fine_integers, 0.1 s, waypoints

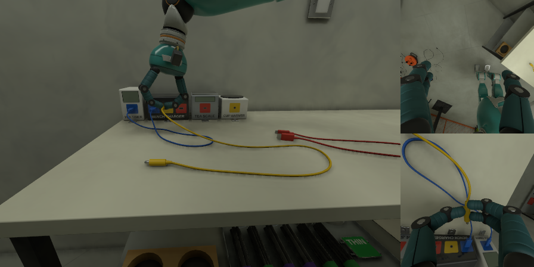R 575 -212 67, 3 24 -97, 17 95 24, 3, tips 0 -11 129, 12 8 130, -12 10 130. L 521 314 336, 0 0 -100, 0 -100 0, 126, tips 0 75 145, 12 -74 147, -12 -74 147. Base. Head -34 20. Camera 168 -53 154, 78 -53 -34, -56 -83 0
57487,-21211,6743,2779,30999,3818,312,0,-1149,12884,1152,764,12965,-1151,983,13014,52098,31413,33644,-31415,6,-10,12610,0,7514,14544,1151,-7406,14654,-1151,-7406,14654,0,0,0,-6004,3435

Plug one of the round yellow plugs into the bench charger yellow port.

62311,-23379,4773,7950,29505,4111,20,0,232,11949,1151,-301,12313,-1151,-289,12295,52103,31430,33610,-31416,3,-6,12610,0,7514,14544,1151,-7406,14654,-1152,-7406,14654,-29,10,-5,-5910,3434
